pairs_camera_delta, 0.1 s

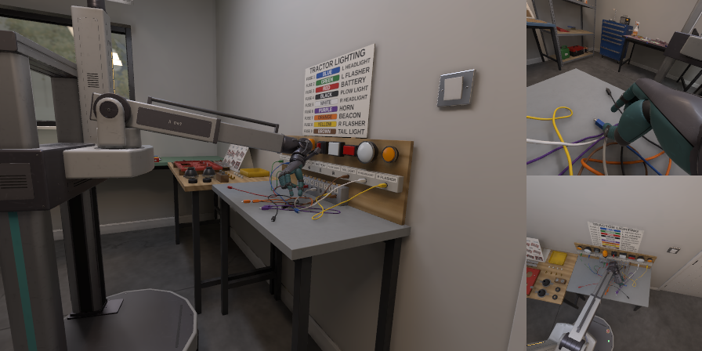R 120 65 979, 18 94 -29, -82 -2 -58, 10, tips 15 27 122, 15 68 123, 6 36 87, -9 31 78, -18 32 70. Base. Camera 1074, 2 -99 -17

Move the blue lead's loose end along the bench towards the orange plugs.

position x=+0 y=+14 z=-9 rotation rx=-0.1 ry=+3.9 rz=+0.6 grip=-1 thumb thumb_x=+0 thumb_y=+0 thumb_z=+0 index index_x=+0 index_y=+0 index_z=+0 middle middle_x=+0 middle_y=+0 middle_z=+0 ring ring_x=+0 ring_y=+0 ring_z=-1 little little_x=+0 little_y=+0 little_z=+1 | base forward=+0 left=+0 turn_left=+0.0
